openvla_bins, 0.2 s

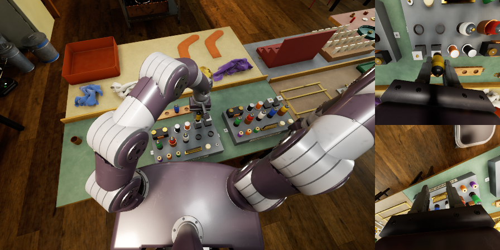R 449 64 684, 1 46 89, -100 1 0, 41. L 55 -51 796, -1 46 89, -100 4 -3, 29. Base. Head 0 62. Camera 866, 0 -47 -88

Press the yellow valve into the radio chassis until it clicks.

128 128 128 128 128 128 111 152 144 127 128 120 112 0 128 128 128 128 128
